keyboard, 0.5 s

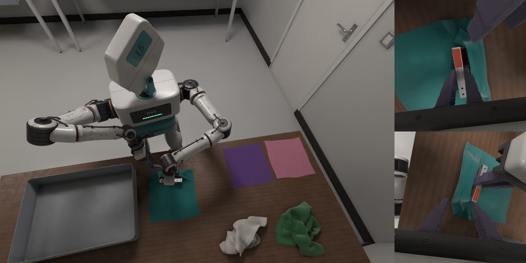R -167 1002 371, 38 88 -28, 21 -37 -90, 58. L -75 1049 310, 0 100 -1, -4 1 100, 18. Base. Camera 1888, 5 86 51, 100 -6 0

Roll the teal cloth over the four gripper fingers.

L> d3 f5 w14 x9
